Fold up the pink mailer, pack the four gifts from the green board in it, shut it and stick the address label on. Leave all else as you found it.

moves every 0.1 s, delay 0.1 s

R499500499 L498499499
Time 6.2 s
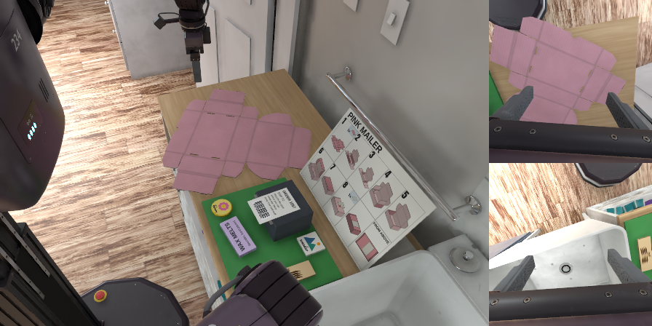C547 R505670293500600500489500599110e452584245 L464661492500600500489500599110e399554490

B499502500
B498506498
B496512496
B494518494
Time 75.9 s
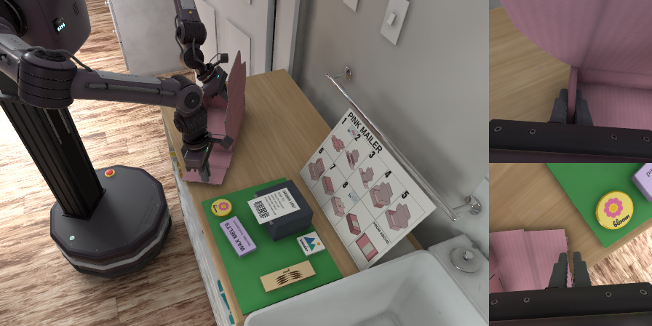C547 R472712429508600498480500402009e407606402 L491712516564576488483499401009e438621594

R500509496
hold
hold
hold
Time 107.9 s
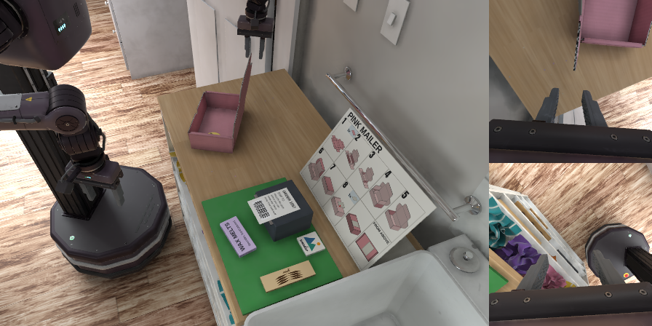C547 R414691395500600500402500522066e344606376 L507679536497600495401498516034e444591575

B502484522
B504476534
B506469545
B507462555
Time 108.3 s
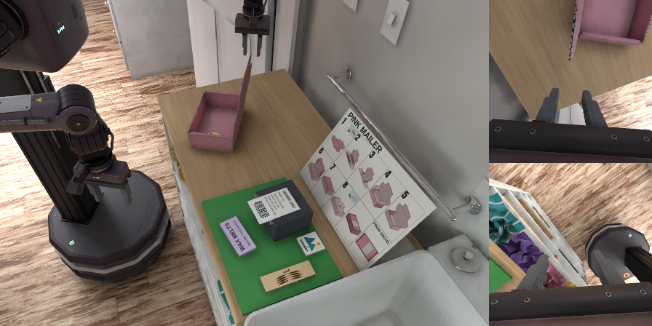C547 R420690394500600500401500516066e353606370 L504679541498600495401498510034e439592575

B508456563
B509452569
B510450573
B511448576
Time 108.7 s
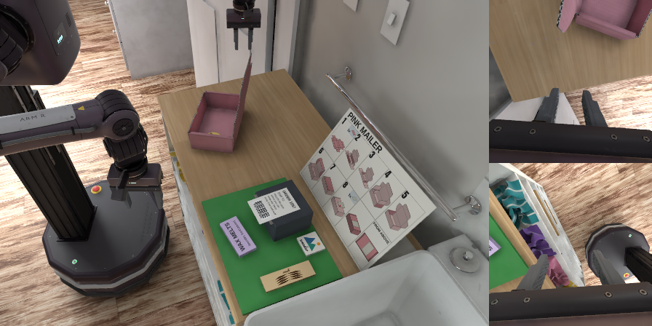C547 R441691391500600500400500497066e379606355 L496678551499600495400498491034e426592572

B511447577
B510448575
B510450572
B509453567
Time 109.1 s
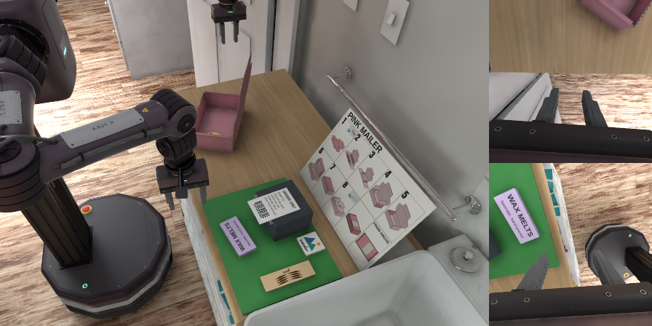C547 R467691393500600500403500474066e415606344 L484679561500600495405498469034e410592566

B508458561
B507464553
B505471543
B503478532
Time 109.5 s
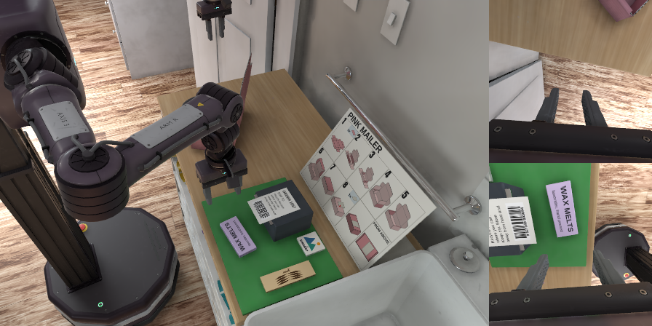C547 R488691399500600500410500456066e446606341 L472678567501600495413498451034e399592559

B502486520
B501494508
hold
hold
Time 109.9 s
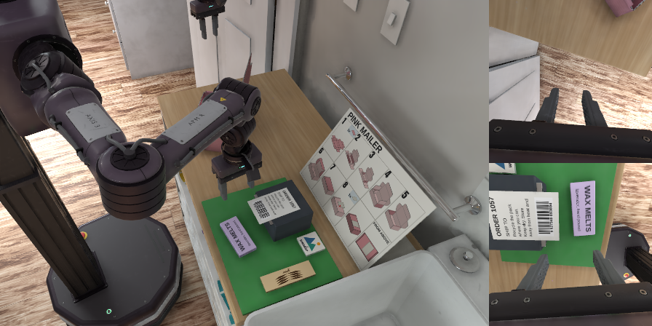C547 R494691402500600500413500450066e456606341 L467678569502600495416498445034e395591556

hold
hold
hold
R504500479505500503503
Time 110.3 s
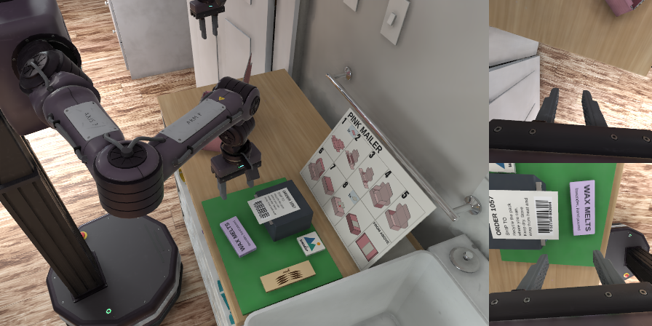C547 R494691402500600500413500450066e456606341 L467678569502600495416498446034e395591556

R508500459510500506500
R510501450513501507500e470512480
R510501450512500506500e480502488
R510501452512500507500e491495495
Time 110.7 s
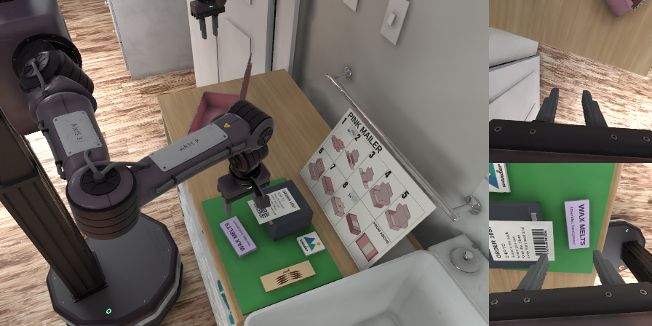C547 R498691388493599513413500451069e445611334 L467678569501600495416498445034e395591556

R510503457511500507500e501492500
R506516475508500504500
R500531494504500502500
R496537508
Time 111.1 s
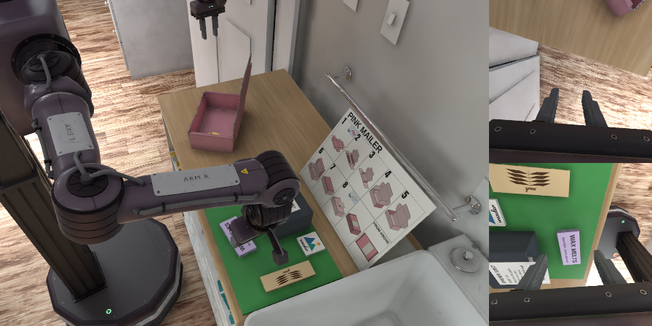C547 R502695370484594529413500451069e444609333 L467679569501600495416498446034e395592555

R493535513
R494521510
hold
R499499500
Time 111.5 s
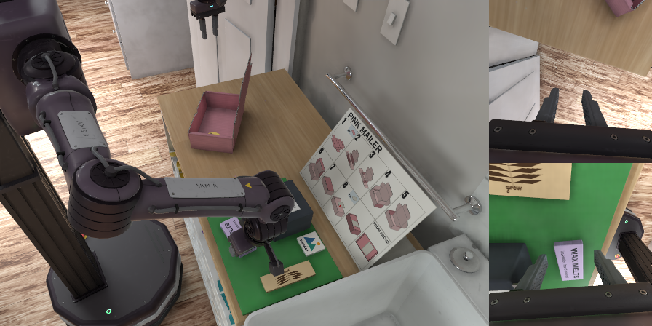C547 R500709374483594530413500451069e447609335 L467679569501600495416498445034e395591556

hold
R499499500
hold
R499499501
R500499501
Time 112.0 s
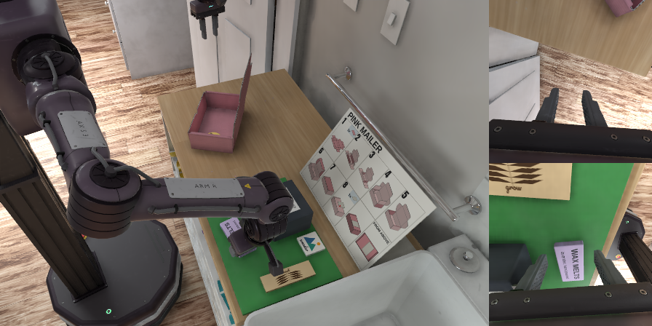C547 R500709374483594530413500451069e447609335 L467678569501600495416498445034e395591556

hold
hold
hold
R496508505
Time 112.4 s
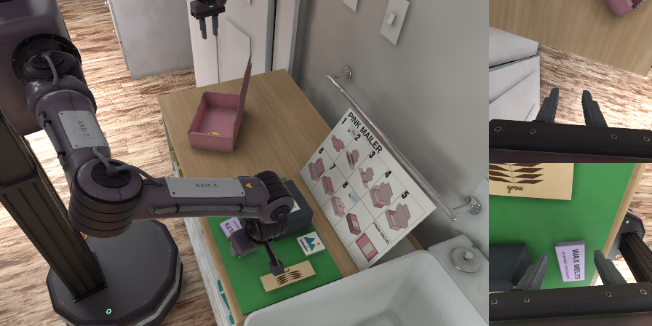C547 R501709374483594530413500451069e448609336 L467678569501600495416498446034e395591556

R494517509
R495518508
R496513506
R497507503
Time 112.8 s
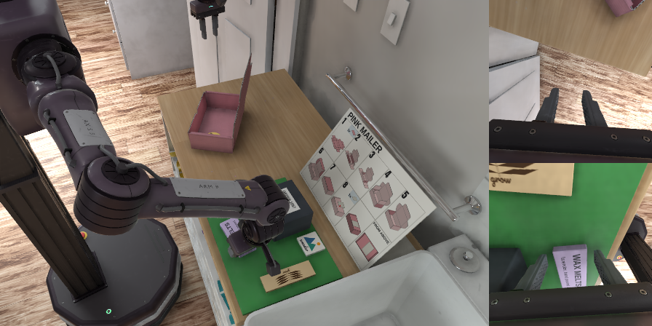C547 R499716377483594529413500451069e450610337 L467678569501600495416498445034e395591556

hold
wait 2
R499499500500500500460
R499499500500500500460
R499499500500500500460
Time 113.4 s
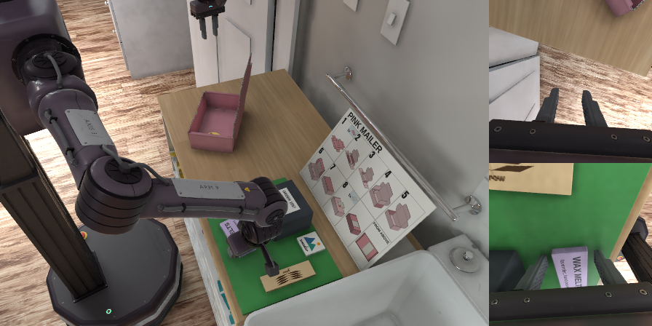C547 R499717378483594530413500451069e450610337 L467678569501600495416498445034e395591556

hold
R498499501500500500460
R498499501500500500490
R498495499500500500490
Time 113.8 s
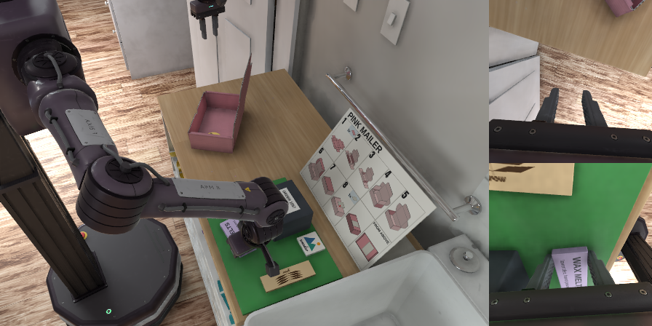C547 R499717378483594530413500451049e450610337 L467678569501600495416498445034e395591556

R498478491500500500490
R498463485
R498471488
hold
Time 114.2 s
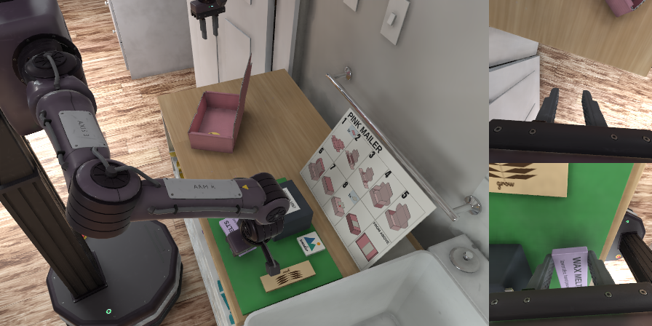C547 R499709374483594530413500451049e446609334 L467679569501600495416498446034e395591556

hold
R500499501
hold
hold
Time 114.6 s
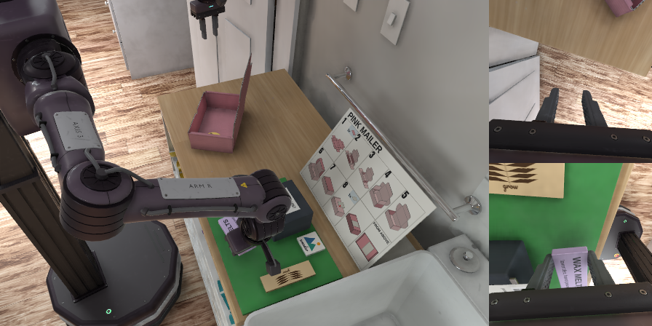C547 R499706373483594530413500451049e445609334 L467679569501600495416498446034e395591555

hold
hold
R485484500500503500500
R471471504500506500500
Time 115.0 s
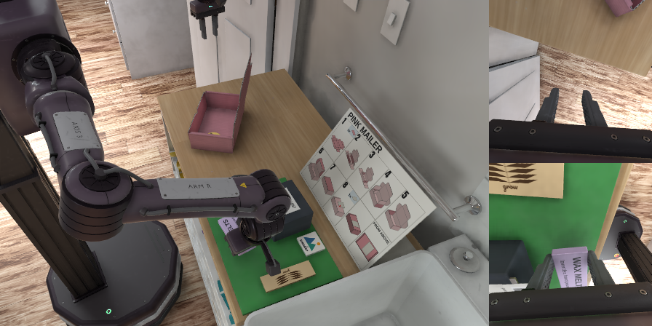C547 R499706373483594530413500451049e445609334 L467678569502600495416498445034e395591556

R469476523500508500500
R475488545501509500500
R482495556501509500500
R484498558500509501500
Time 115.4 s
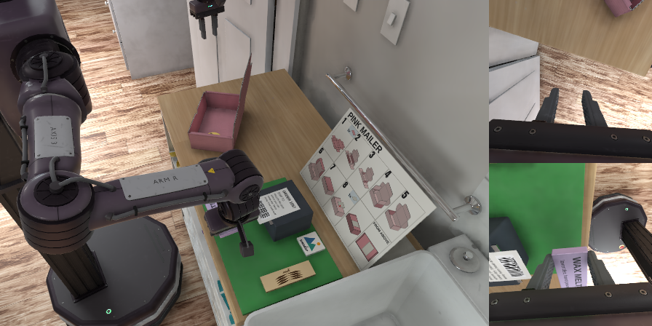C547 R487697383487594531408500461049e433609329 L467678569502600495416499445034e395591556

R484498558500508501500
R482498557501509500500
R481498557501510499500
R481497557501511500500
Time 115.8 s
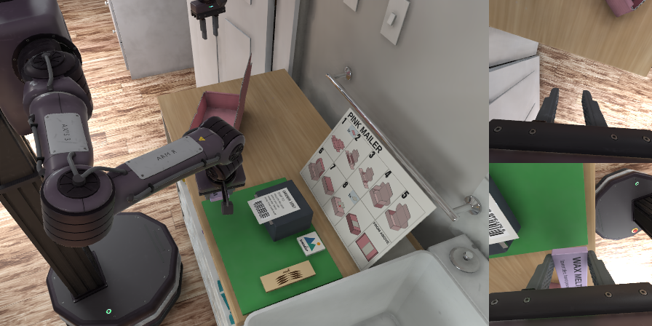C547 R481697408491594533403500474049e440609332 L468679569501600495416498446034e395591555

R482498558500512500500
R483499557500514500500
R484499557501515500500
R485498557501515500500e546502547
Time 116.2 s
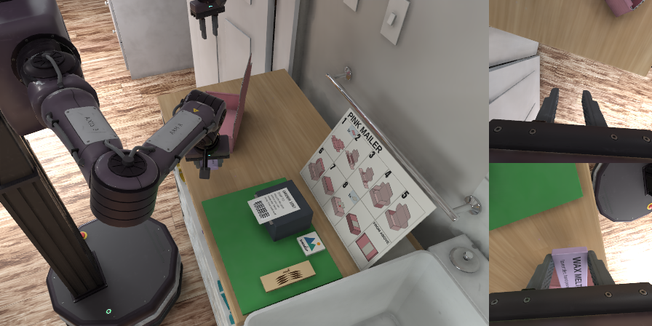C547 R473696434497594534400500492049e456609341 L467678569501600495416498445034e395591555

R489498557500512500500e547499557
R496498558500509500500
R503499558500506500500
R507499557500504500500
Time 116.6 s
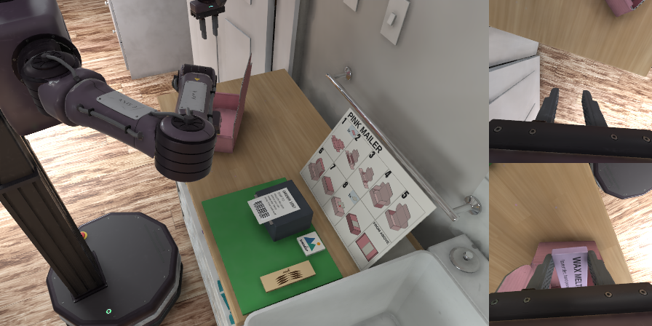C547 R470696459504594534401500511049e476610365 L467678569501600495416498445034e395591556

R509499556501503500500
R510501553501502500500e511501555
R509510545501502499500
R507522534501502499500
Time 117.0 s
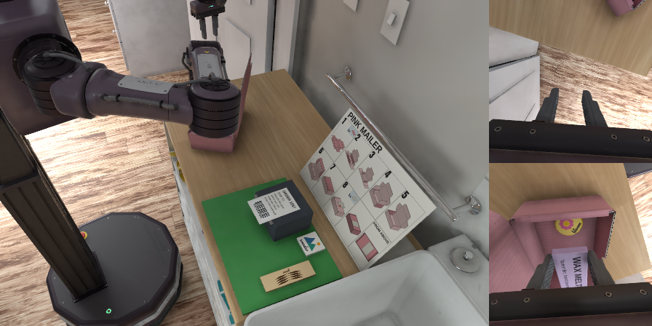C547 R474697484505594533401499516049e484611390 L467679570501600495416498446034e395591556

R503535518
R502541504
R500537497e497518507
R500527496e498510506
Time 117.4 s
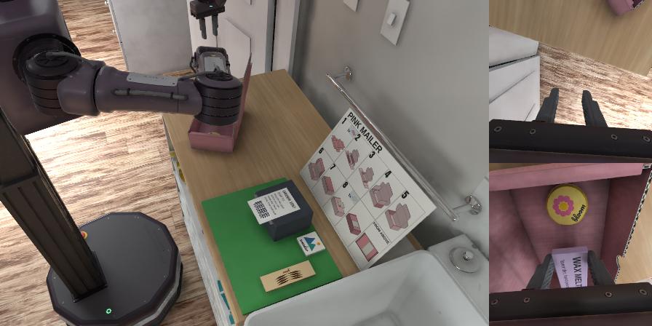C547 R476711494506594534402500517049e484618401 L467679570502600495416498446034e395591556

R500514497e499505503
R499503499500500500500e499504502
R499499499
hold
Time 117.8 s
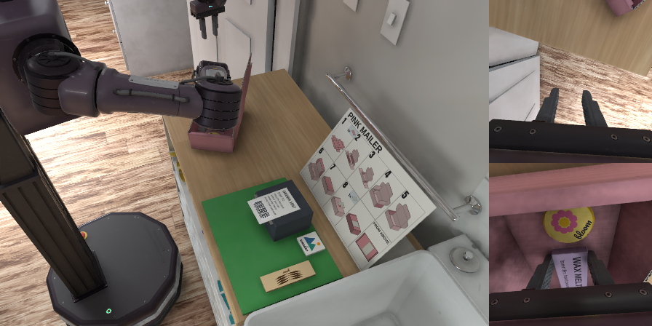C547 R476718494506594534402500517049e483621403 L467678570502600495416498445034e395591556

hold
hold
R500499498
hold
hold
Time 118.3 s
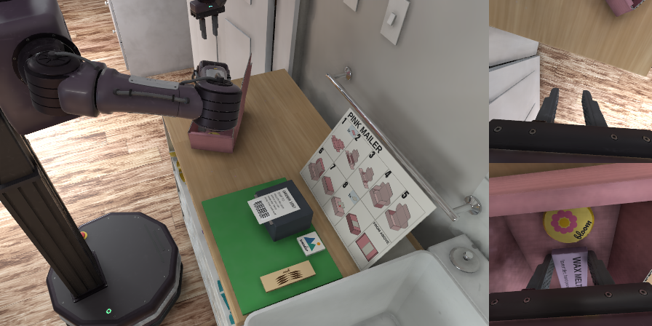C547 R476718493506594534402500517049e483621402 L467679570502600495416498445034e395591556

hold
R499499499500500500514
hold
hold
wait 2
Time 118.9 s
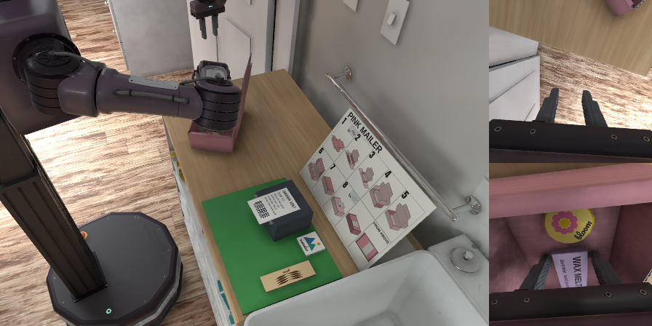C547 R476718493506594534402500517063e483621402 L467679570502600495416498446034e395591556

hold
R499488495499500500500
R498468489497500500500
R496454483496500500500
R494452478495500501500e503472487
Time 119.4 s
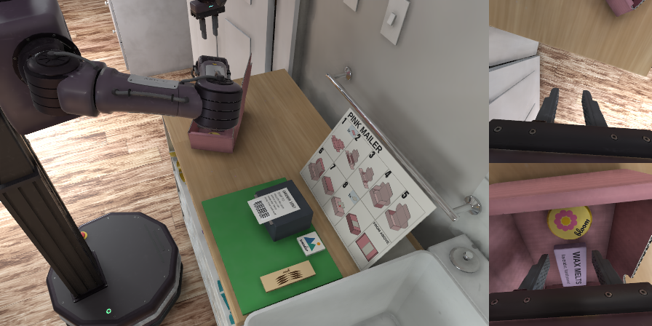C547 R476712491506595532402500517063e484618400 L467679570501600495416498445034e395591556

R491462468494501502500
R487477454493503502500
R484490443492504502500
R482496439491504502500
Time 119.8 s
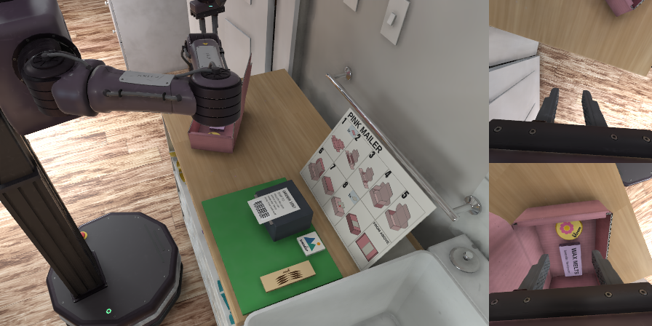C547 R472696477505597524402500519063e484609391 L467679570502600494416498445034e395591556

R487498438491505502500
R496498438492507502500e486495457 Le505502497
R508498439494510501500e481496453
R519498442496513499500e476499452
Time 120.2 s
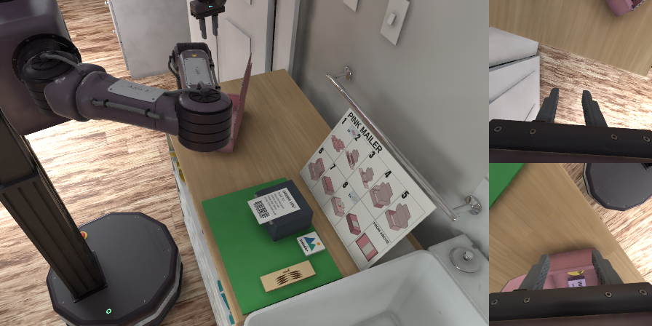C547 R468694451503599512404500528063e479607373 L467678569501600495416498445034e395591556

R528498445497515498500e473500456
R532498448497516497500
R533498449497516497500
R533498449497516497500
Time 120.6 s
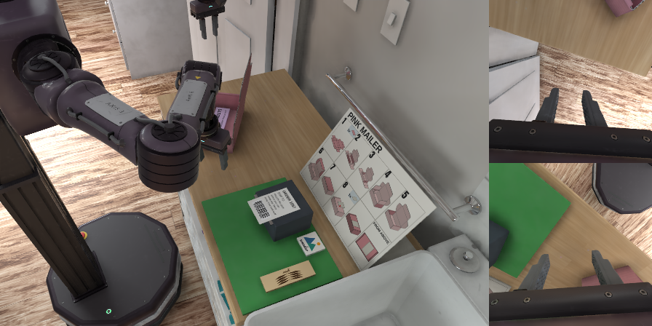C547 R479694426508599506412504548063e467607351 L467678569501600495416498446034e395591556

R533497449497515497500
R533498450497515497500
R533498450498516498500
R532498450499516499500
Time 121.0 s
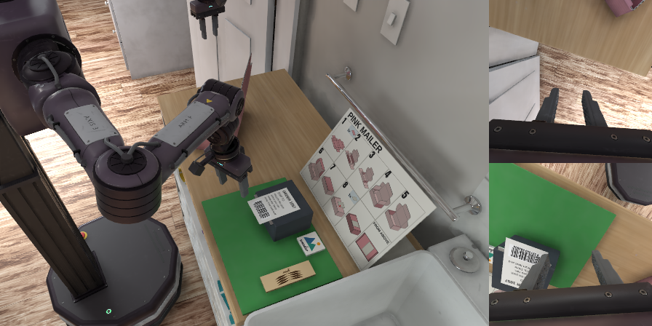C547 R494693404512599500426509567063e454608340 L467678569501600495416498445034e395591556

R532499450501515500500
R532500451502515500500
R532500451502516500500
R533499452502516500500
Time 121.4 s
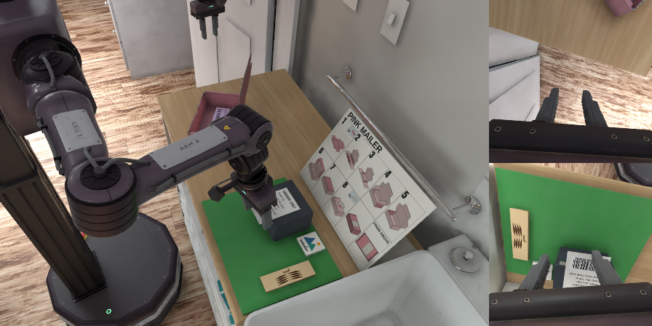C547 R509693382512599498444508582063e447609335 L467678569501600495416498445034e395591556

R530506455501514502500
R524518462501512504500
R517529474501508505500
R510538485501503507500
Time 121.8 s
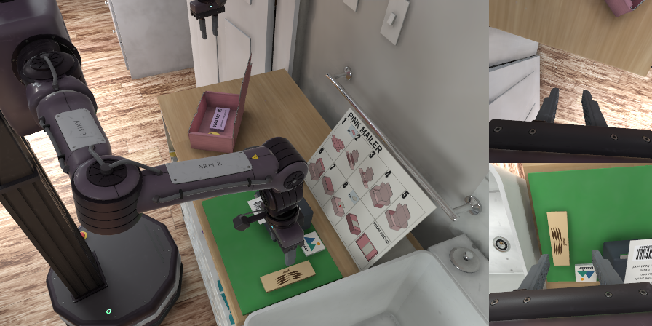C547 R522697362508600499463504593063e450609337 L467678569501600495416498445034e395592556

R504533494501500505500
R500516498500500502500e513501510
Re506498504
hold
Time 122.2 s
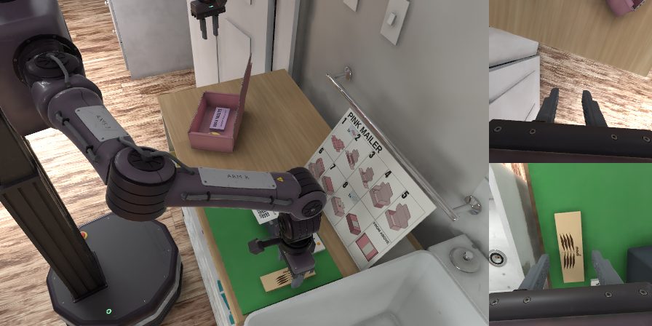C547 R525710357500600500466500594063e458610343 L468679569501600495416498445034e395591556

hold
hold
R499499501
hold
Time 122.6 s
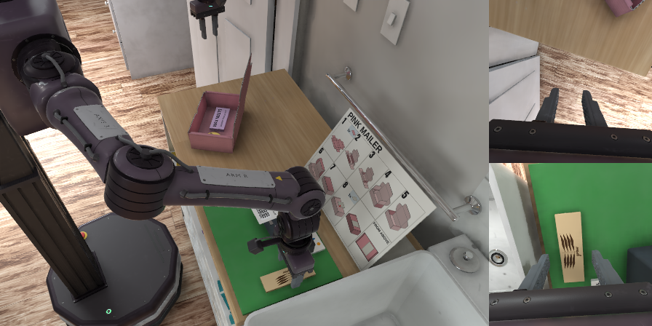C547 R525710357500600500466500594063e458610343 L467678569502600495416498445034e395591556

R498498502
R498498502
hold
R499499501
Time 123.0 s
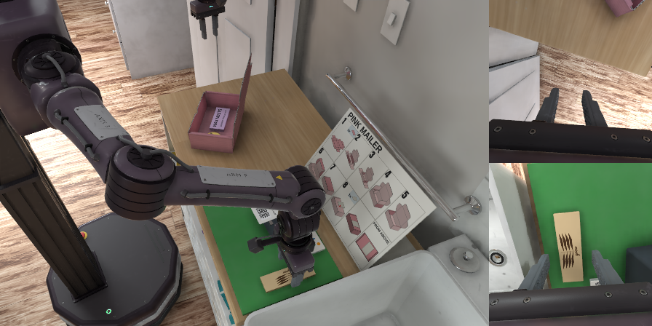C547 R525710358500600500465500594063e458610343 L467678569501600495416498445034e395591556

hold
R498500500
R498507500
R498515499
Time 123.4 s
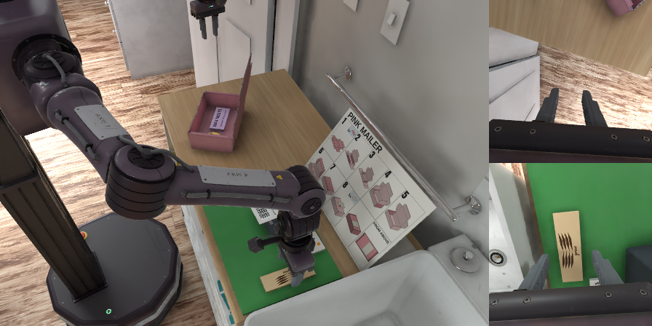C547 R525710358500600500465500594063e458610343 L467678569501600495416498445034e395591556

R499516500
R499514500
R499508500
hold
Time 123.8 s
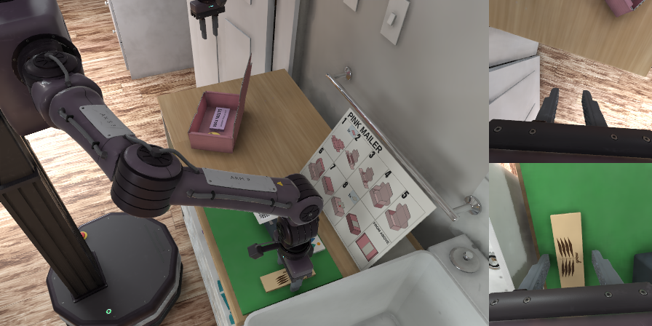C547 R525717358500600500466500594063e461611345 L467678569501600495416498445034e395591556

hold
hold
hold
hold
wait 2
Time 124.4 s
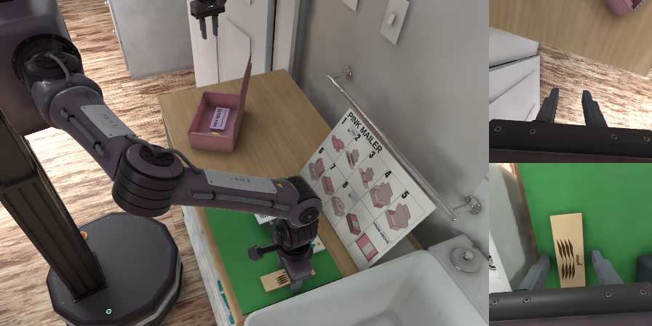C547 R525718358500600500466500594063e461611345 L467678569501600495416498445034e395591556

R498498500500500500460
R498498500500500500460
R499499500500500500460
R499499500
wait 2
R498499500500500500460
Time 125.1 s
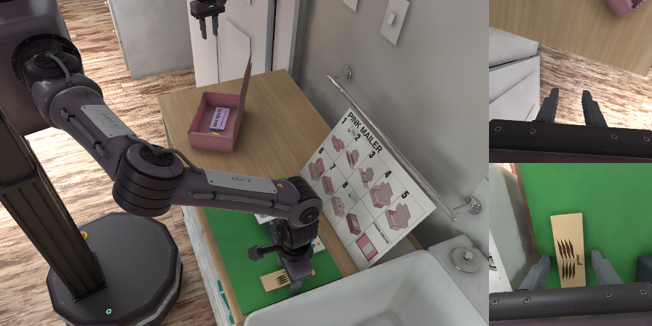C547 R525718358500600500466500594055e461611346 L467678569501600495416498445034e395591556

R498499500500500500460
hold
hold
R499488500
R499466500
